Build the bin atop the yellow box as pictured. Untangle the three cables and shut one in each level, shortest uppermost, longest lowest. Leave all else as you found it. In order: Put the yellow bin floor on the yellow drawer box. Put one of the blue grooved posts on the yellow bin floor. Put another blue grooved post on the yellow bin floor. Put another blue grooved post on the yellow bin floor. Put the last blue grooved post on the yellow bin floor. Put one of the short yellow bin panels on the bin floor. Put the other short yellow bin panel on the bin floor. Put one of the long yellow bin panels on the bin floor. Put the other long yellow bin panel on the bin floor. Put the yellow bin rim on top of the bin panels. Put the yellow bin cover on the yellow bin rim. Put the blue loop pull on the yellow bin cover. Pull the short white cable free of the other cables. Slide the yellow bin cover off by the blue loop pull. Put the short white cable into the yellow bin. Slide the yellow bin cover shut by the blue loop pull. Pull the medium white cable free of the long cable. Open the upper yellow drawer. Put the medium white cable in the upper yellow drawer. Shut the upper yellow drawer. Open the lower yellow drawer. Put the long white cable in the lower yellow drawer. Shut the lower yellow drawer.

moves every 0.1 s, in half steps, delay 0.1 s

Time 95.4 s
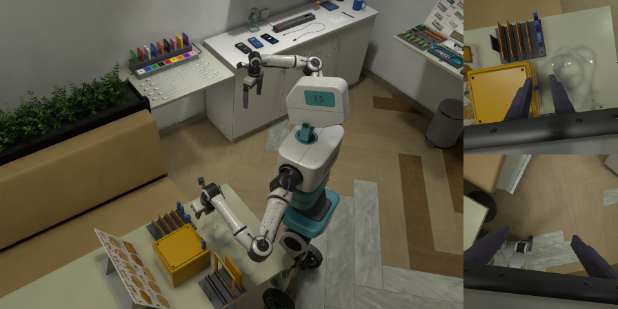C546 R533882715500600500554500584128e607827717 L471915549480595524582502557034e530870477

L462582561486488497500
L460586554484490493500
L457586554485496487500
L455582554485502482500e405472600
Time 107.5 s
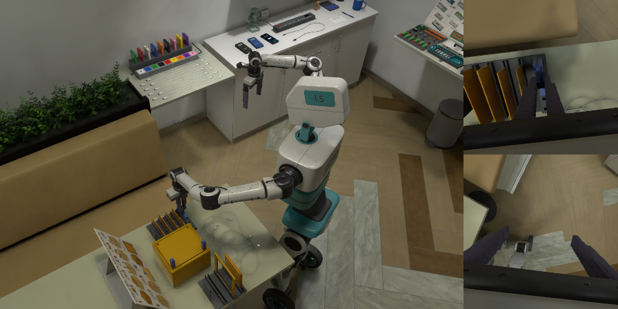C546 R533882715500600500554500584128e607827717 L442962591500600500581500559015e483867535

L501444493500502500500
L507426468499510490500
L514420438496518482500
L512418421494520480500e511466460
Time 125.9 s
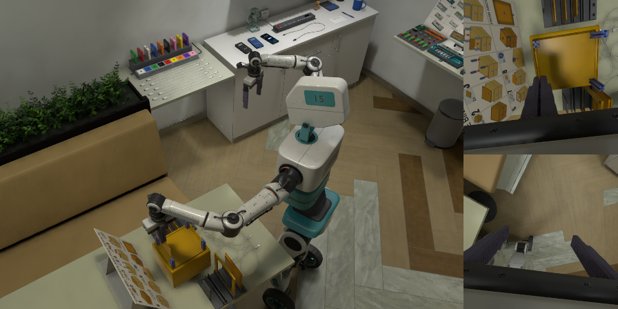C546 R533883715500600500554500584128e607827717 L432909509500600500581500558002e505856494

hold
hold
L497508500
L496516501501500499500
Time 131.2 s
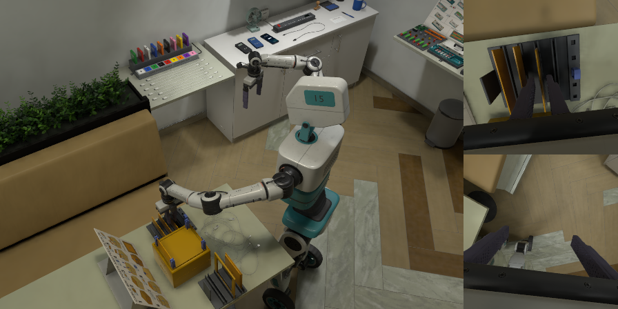C546 R533882715500600500554500584128e607827717 L431964573500600500581500559024e485868529

L500500500500500500476
hold
L500500500
hold
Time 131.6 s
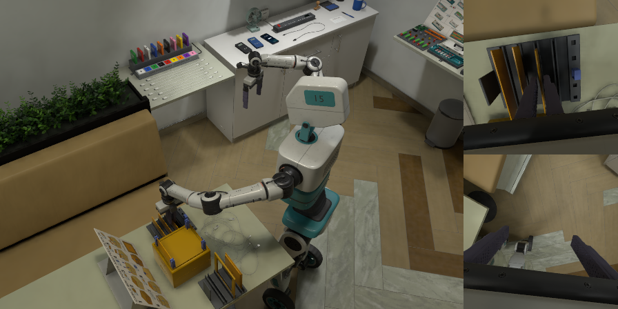C546 R533882715500600500554500584128e607827717 L431965573500600500581500559004e485868529

hold
hold
L500472500
L504444501
L524422502499498504500
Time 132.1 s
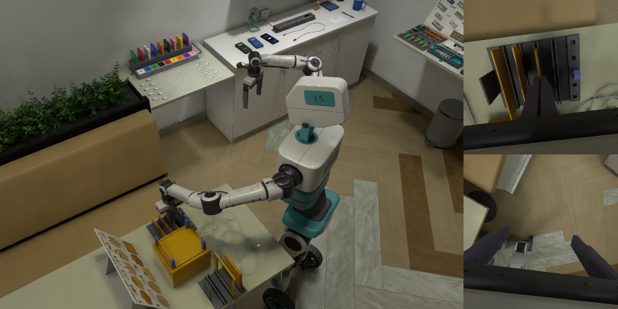C546 R533883715500600500554500584128e607827717 L431961573500600500581500559002e485865527

Re500500500 L544410502499498507500e519448445
L554400500507498504500
L557398500517498494500
L557400492524500487500
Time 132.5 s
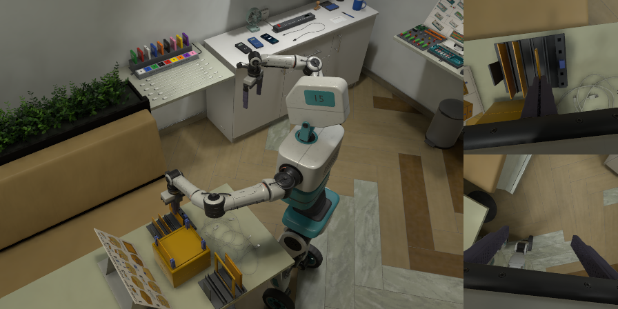C546 R533882715500600500554500584128e607827717 L439943573495600501580503560002e489858517

L555402479526502486500
L555406462523502486500
L554414446516502487500
L548428427504502493500
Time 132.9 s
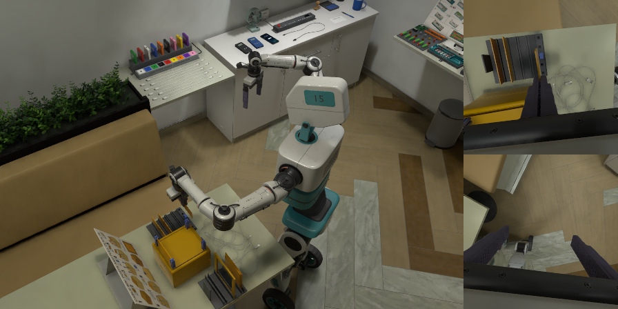C546 R533882715500600500554500584128e607827717 L452920567504598520580485558002e502856497

L543444410493502499500
L537460396483502503500
L532474387476502504500
L526484395475502506500
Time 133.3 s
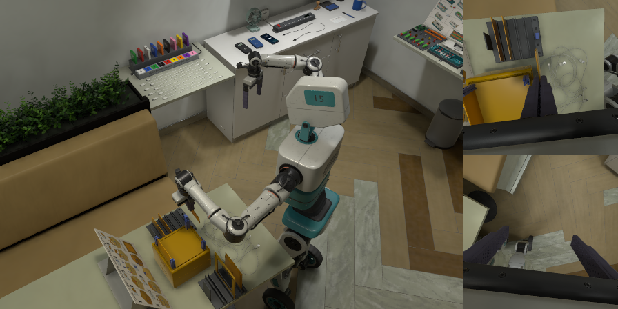C546 R533882715500600500554500584128e607827717 L461909547503599514581489558002e513860487

L519494414477500506500
L512506449484500504500
L504514482
L500512497
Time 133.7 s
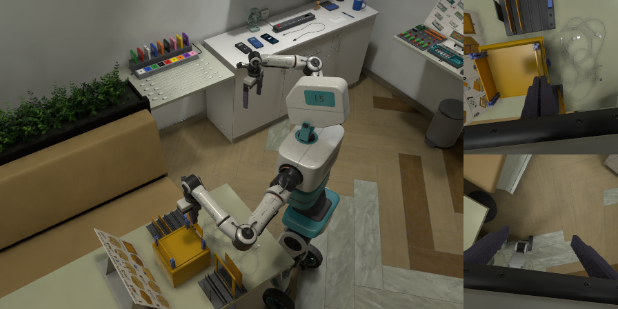C546 R533882715500600500554500584128e607827717 L464908532499600501581500559002e518862483

hold
hold
hold
L500508500499500499500
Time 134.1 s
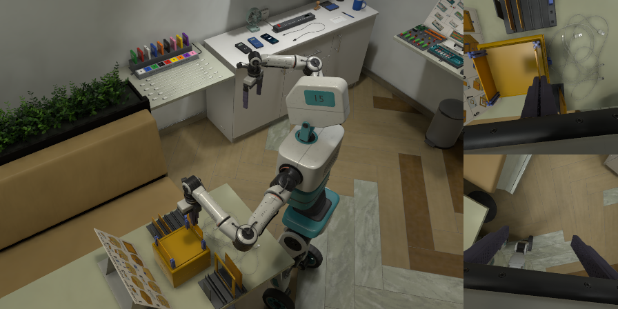C546 R533882715500600500554500584128e607827717 L464910532500600500581500559002e518862483

L500516500
L500516500
L500514500
L501514499
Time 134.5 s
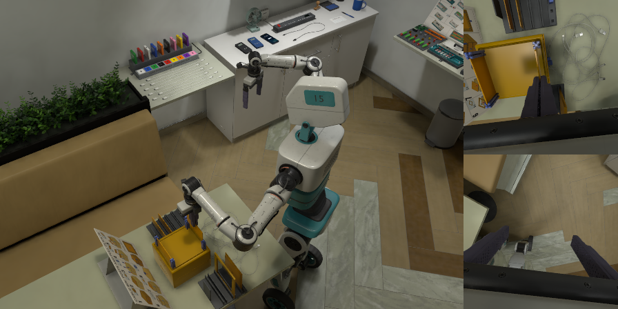C546 R533882715500600500554500584128e607827717 L464912532500600499581500559002e518862483

L501514499
L501508499
hold
hold
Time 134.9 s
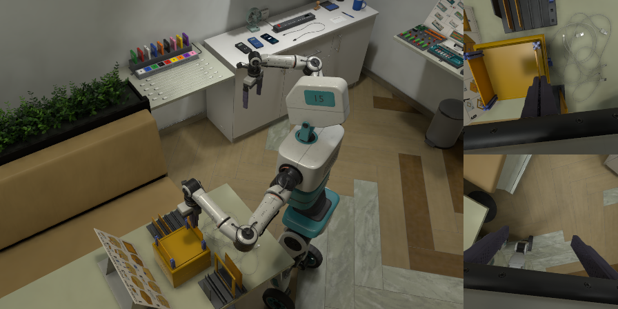C546 R533882715500600500554500584128e607827717 L464914532500600500581500559002e519863483

L500524500
L500546500
L501554499
L501550499
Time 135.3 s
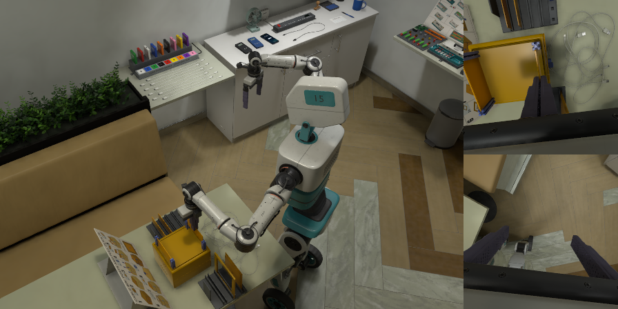C546 R533882715500600500554500584128e607827717 L464921532500600500581500559002e519863482

L500538500e503506500
L500526500501500499522e500506503
L499512499e500504503
L500502500500500500500e499502501
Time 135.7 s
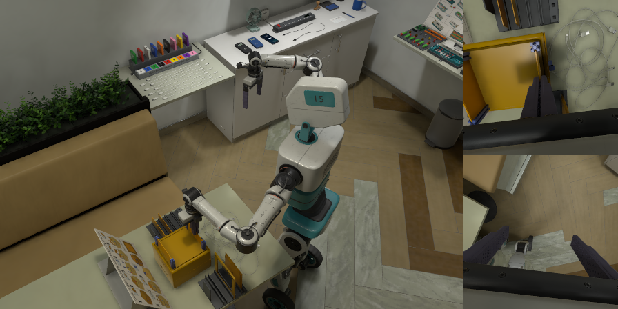C546 R533882715500600500554500584128e607827717 L464928532501600500581499559002e520864482

hold
hold
hold
L500494500
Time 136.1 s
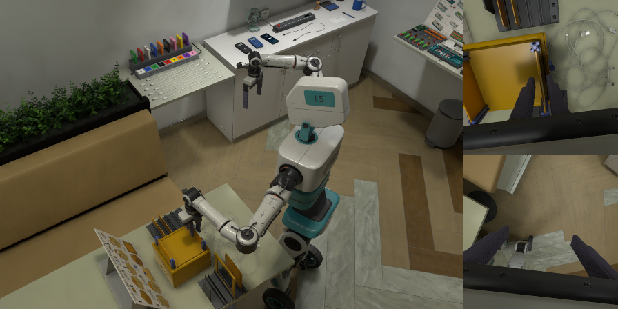C546 R533883715500600500554500584128e607827717 L464928532501600500581500559024e520864482

L499466501
L491436506500498503500
L462432524501488513500
L428446544501476524500
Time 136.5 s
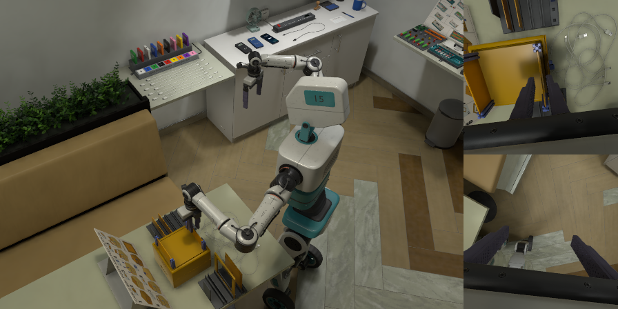C546 R533882715500600500554500584128e607827717 L463919533498600500580501560024e519864482

L408470560501472530500
L404492567501476530500
L413522569501488524500
L428554569500498514500e450484549
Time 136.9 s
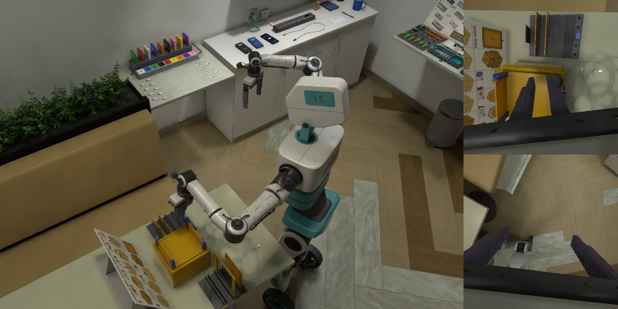C546 R533882715500600500554500584128e607827717 L443914546478598499566515573024e509859490

L443582562500508503500e449484556
L455594554499514493500e450494561
L463602545499518484500
L466604539499518479500
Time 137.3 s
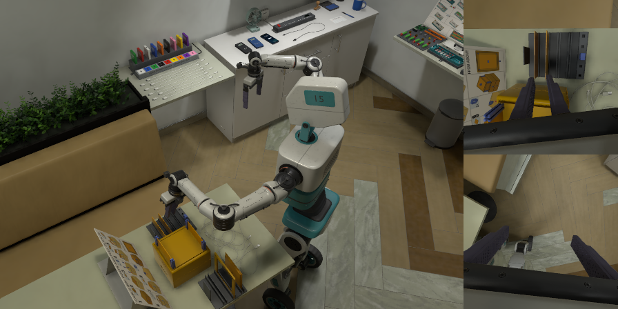C546 R533883715500600500555500584128e607827717 L432932559479598499571515569024e497856502

L466596534499516476500
L466586528500516475500
L476566521500512480500
L489534508500506492500
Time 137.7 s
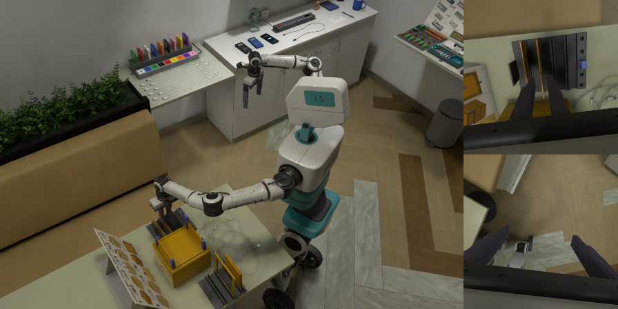C546 R533882715500600500554500584128e607827717 L424951566498600500580502560024e486862523

L496508501
hold
hold
L500530500
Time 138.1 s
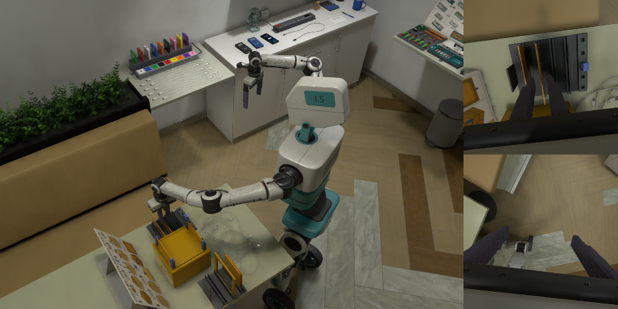C546 R533882715500600500554500584128e607827717 L424953567500600500581500559024e485865528

L500556500
L500556500
L499538501500500500500
L500520500
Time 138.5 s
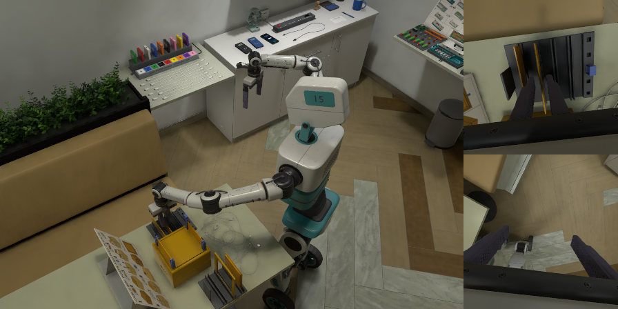C546 R533882715500600500554500584128e607827717 L424963567500600500581500559024e484869531

L500508500
hold
L500500500500500500476
hold
hold
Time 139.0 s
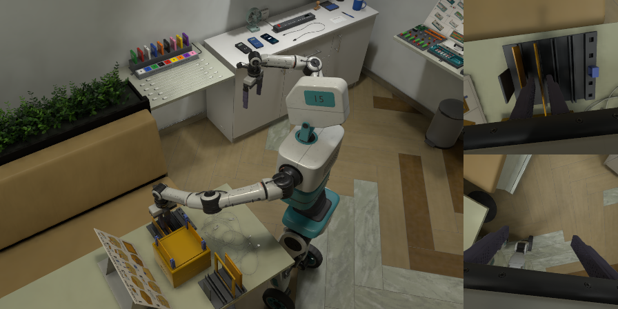C546 R533882715500600500554500584128e607827717 L424965567500600500581500559024e484870532

hold
hold
hold
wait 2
L500472500
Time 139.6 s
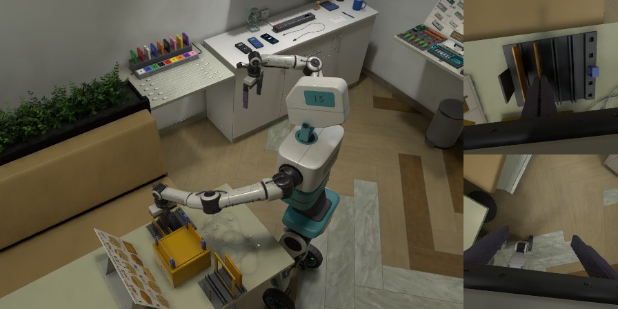C546 R533882715500600500554500584128e607827717 L424965567500600500581500559002e484870532

L501444501499504501500
L504424504496520504500
L506416506493538507500
L504408504491550508500
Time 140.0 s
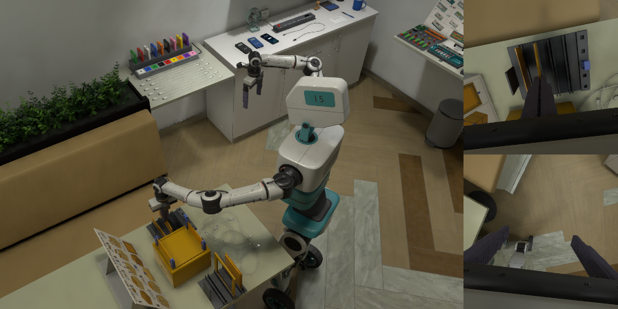C546 R533882715500600500554500584128e607827717 L424952568497600498587503550002e485865528

L506406500490554507500e509450477
L504404490490554504500e509452480
L501402482489554500500e511464480
L502406470489554497500e510472482
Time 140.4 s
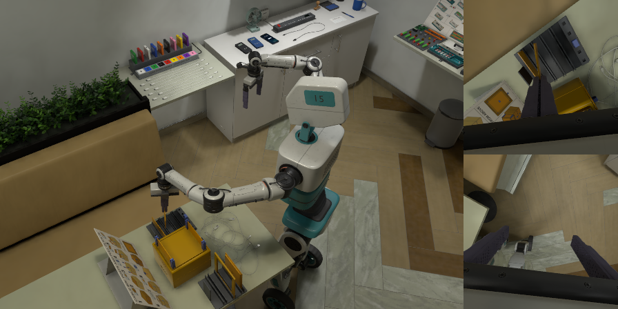C546 R533882715500600500554500584128e607827717 L425931567490599494599510511002e487855522

L503412460490554493500e513470482
L509422449493554490500e514478475
L513434442496554490500e517486466
L521452436499554490500
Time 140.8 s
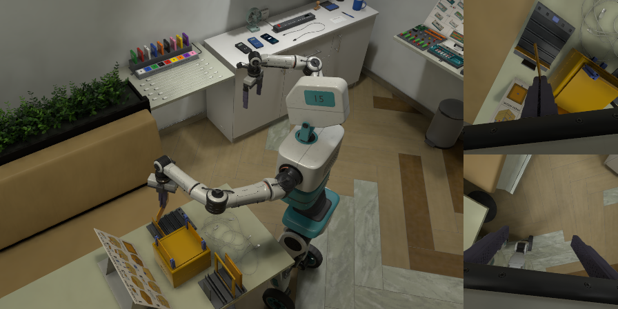C546 R533882715500600500554500584128e607827717 L426913557492599492595505470002e490849517

L527466434500556489500
L533482431503556489500
L537492432506554489500
L536502439507546490500
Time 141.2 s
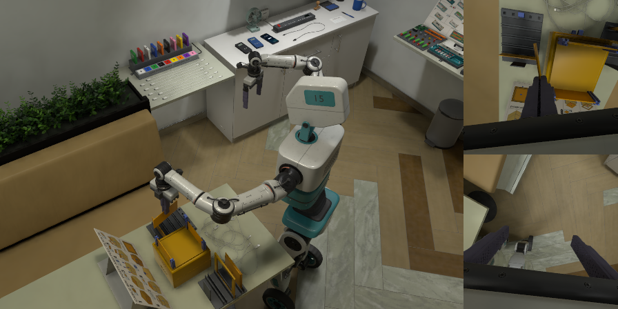C546 R533883715500600500554500584128e607827717 L432907543497600496575500434002e496850506

L530508451506538494500
L519514473503522497500
L506516492
hold
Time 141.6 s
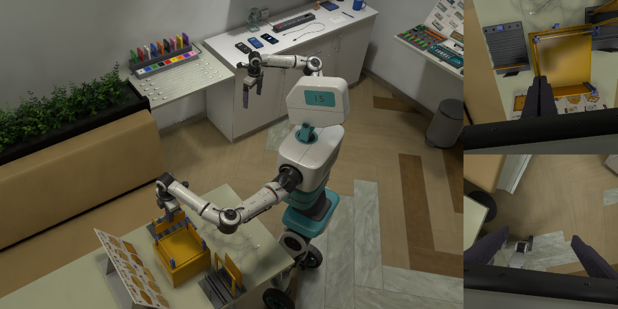C546 R533882715500600500554500584128e607827717 L438909534500600500558500419002e502853497

L499504501
hold
hold
L503508500
L506516500500502500500
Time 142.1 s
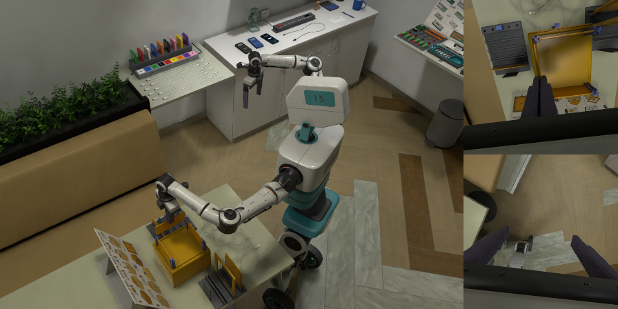C546 R533882715500600500554500584128e607827717 L438910534500600500559500419002e502854497

L503516500
L500514500
L500514500
L500512500
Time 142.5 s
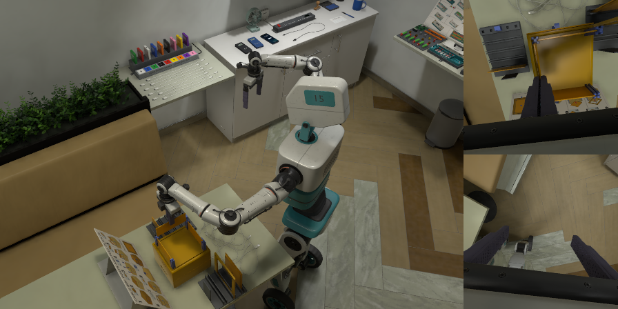C546 R533882715500600500554500584128e607827717 L438913534500600500558500418002e502855497

hold
L500502500
hold
hold
L500524500
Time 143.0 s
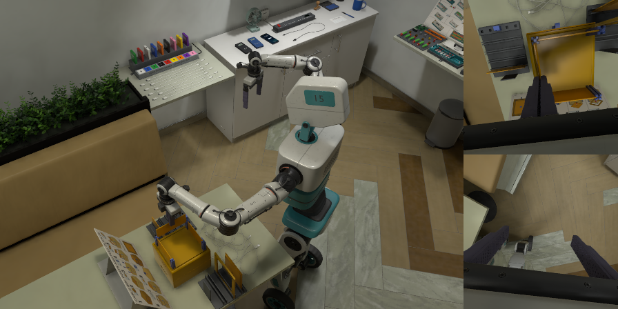C546 R533882715500600500554500584128e607827717 L438914534500600500558500419002e503855496

L500546500
L500554497
L501550499
L500540500
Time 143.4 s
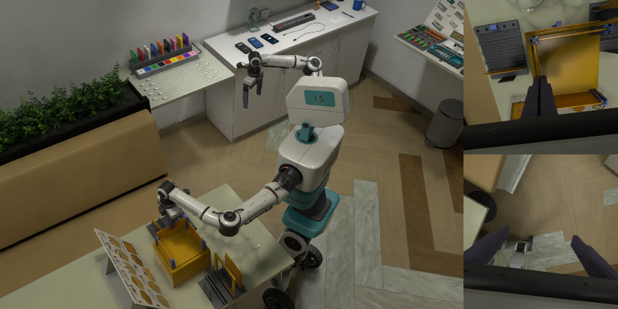C546 R533882715500600500554500584128e607827717 L438922534500600500558500419002e503857496

L500526500500500500522
L500512500
hold
hold
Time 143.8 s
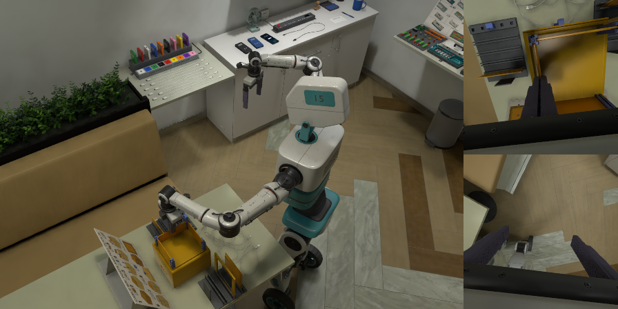C546 R533882715500600500554500584128e607827717 L438928534500600500558500419002e503858496

hold
hold
L500494500
L499462501
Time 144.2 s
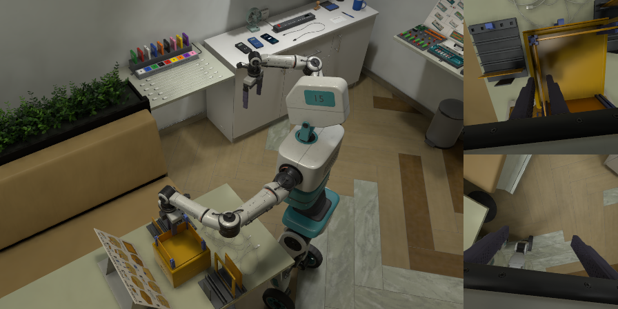C546 R533882715500600500554500584128e607827717 L438928534500600500558500419024e503858496

L496432507500496500500
L480432528501476501500e482476524
L464452549500456503500e469470542
L457472559500444503500
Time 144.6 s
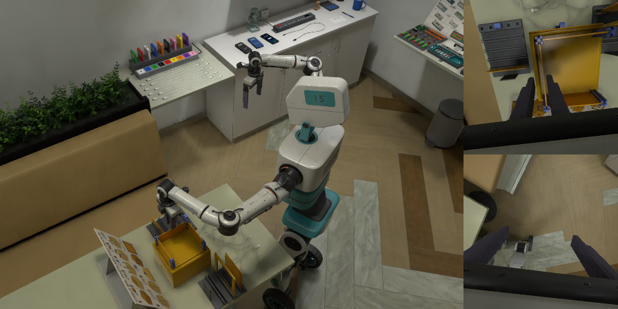C546 R533882715500600500554500584128e607827717 L435916538499600501568501426024e499853501

L459490555501440501500
L464512544503440503500
L469534534503440503500
L474556525503440500500
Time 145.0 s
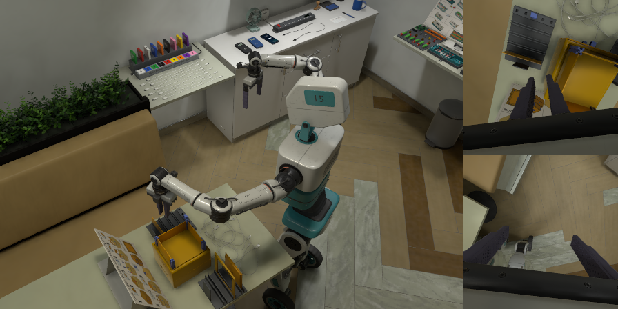C546 R533882715500600500554500584128e607827717 L428915548498600500590502457024e494851509

L479572518503440497500
L482584515503440497500
L482590515503440497500
L482590521500440497500e479528547
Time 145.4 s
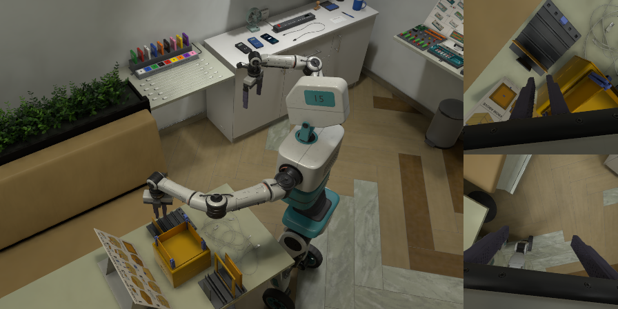C546 R533882715500600500554500584128e607827717 L422932553499600501600501507024e488857518

L479584527499440499500e479528555
L474576534499440501500
L474568534499444501500
L484540524499466501500
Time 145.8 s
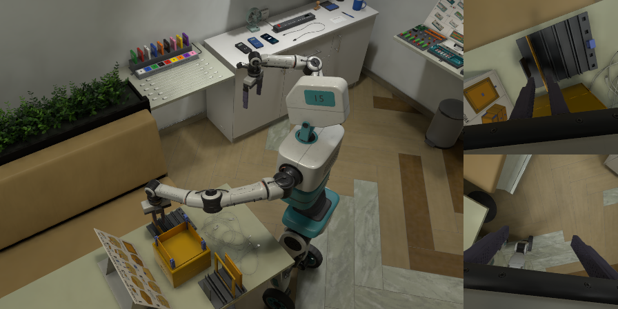C546 R533883715500600500554500584128e607827717 L418948559501600501589499546024e485863529

hold
hold
hold
L500500500500500500500
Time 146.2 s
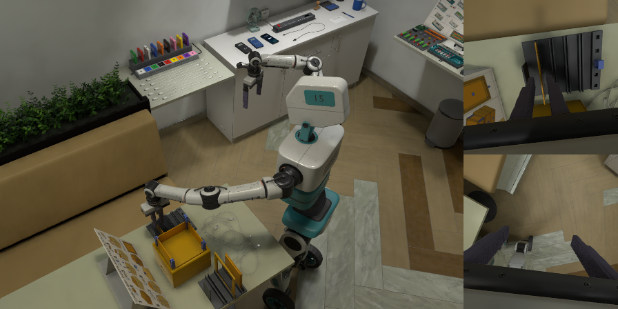C546 R533882715500600500554500584128e607827717 L416953562500600500581500559024e483866534

hold
L499514501
L499542501
L499556501
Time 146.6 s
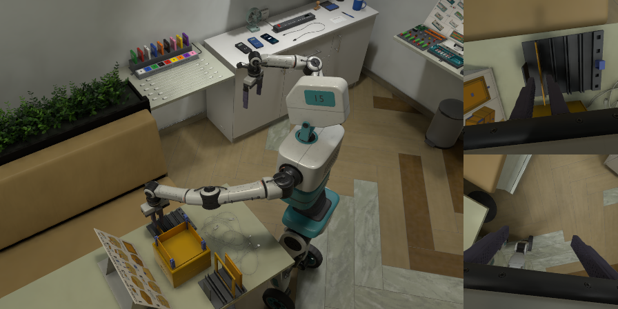C546 R533882715500600500554500584128e607827717 L416957562500600500581500559024e483868536

L499548499
L500530500
L500512500
L499502501
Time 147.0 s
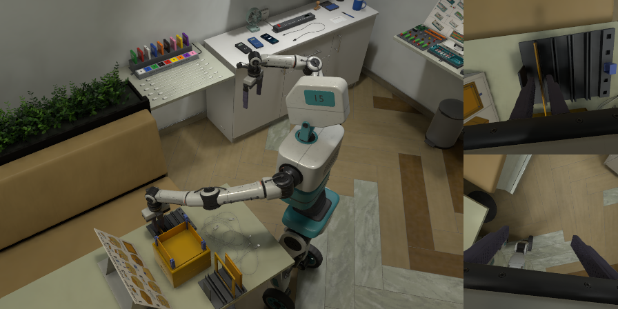C546 R533882715500600500554500584128e607827717 L416965562500600500581500559024e483872539

hold
L500500500500500500476
hold
hold
hold
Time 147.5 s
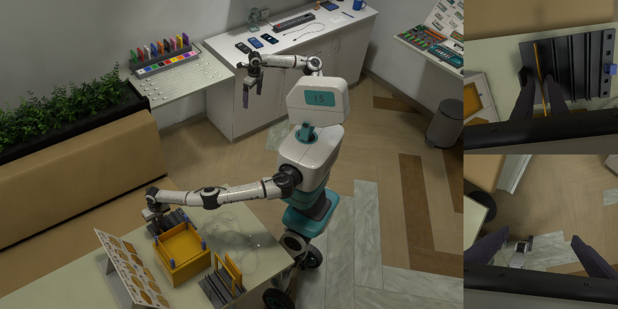C546 R533882715500600500554500584128e607827717 L416965562500600500581500559024e483873539

hold
hold
hold
hold
L500470500
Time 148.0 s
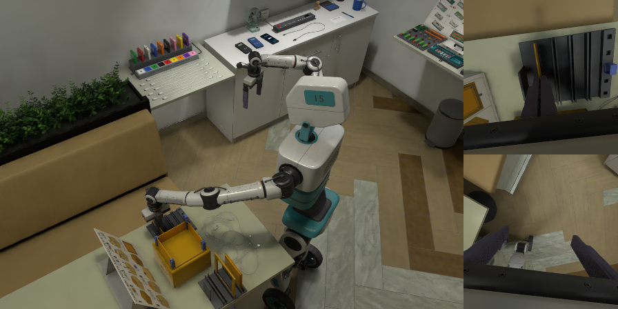C546 R533882715500600500554500584128e607827717 L416965562500600500581500559002e483873539

L500440503503498500500
L501420513520486506500
L504412524537472509500
L510404524547466510500
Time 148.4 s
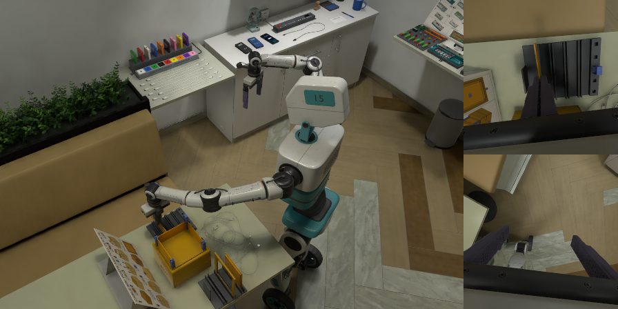C546 R533883715500600500554500584128e607827717 L416952564496600509577497564002e484866531

L514402520548464509500
L521398507545462506500
L528396494542460500500
L540400475538456499500
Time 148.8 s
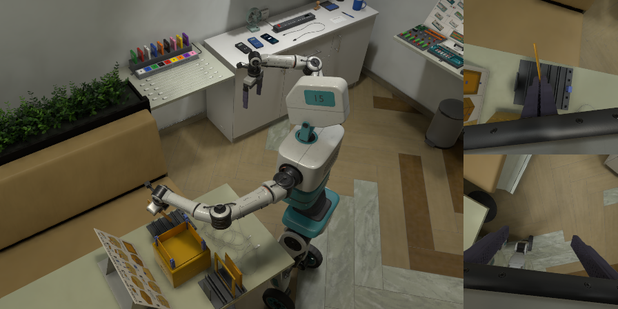C546 R533883715500600500554500584128e607827717 L421927566482589542553473580002e498860501

L548404458533456496500
L555412445525456492500
L561424434518456487500
L563440421511456483500e582524449
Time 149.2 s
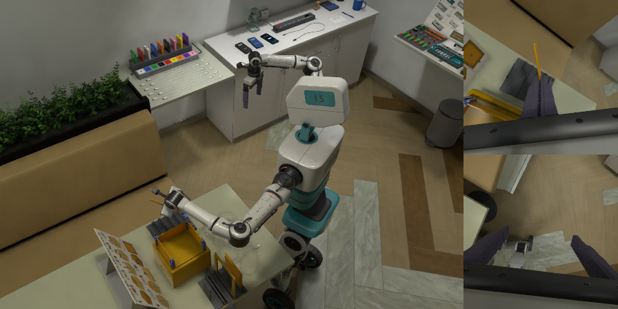C546 R533882715500600500554500584128e607827717 L432908555469581550523455586002e518862483

L564452411506456480500e568526464
L563466404497456475500e554522475
L563480398489458469500e534512486
L558498397480460463500
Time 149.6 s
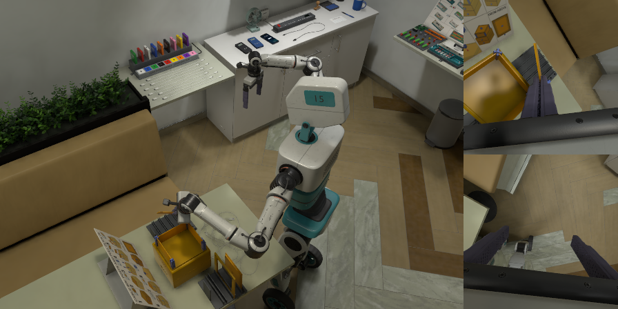C546 R533882715500600500554500584128e607827717 L444900537467585542490453588002e529866478

L550510400475462460500
L543522407470464459500
L537530415466468460500
L530534425466472466500
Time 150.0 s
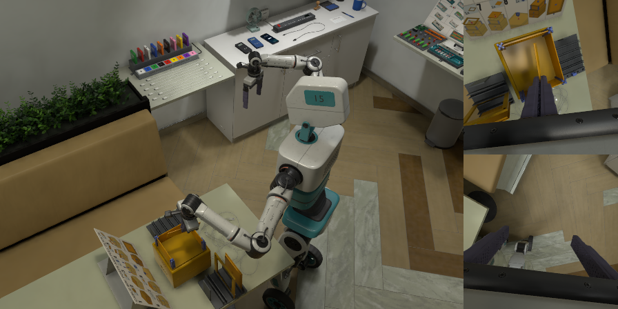C546 R533882715500600500554500584128e607827717 L455902516484597518455477586002e530865477

L521532439470478470500
L511528466482488482500
L506522489
L501512499
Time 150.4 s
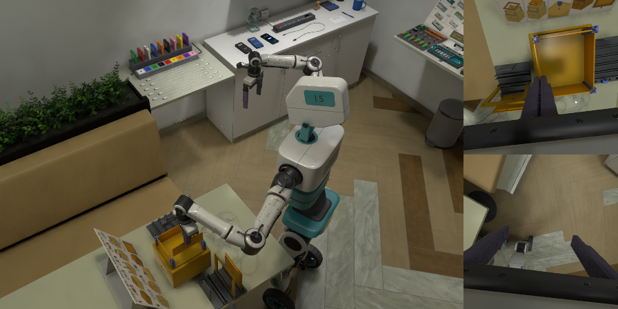C546 R533883715500600500554500584128e607827717 L459909506501600500442500582002e525862479

hold
hold
L497508500500498500500
L496514499
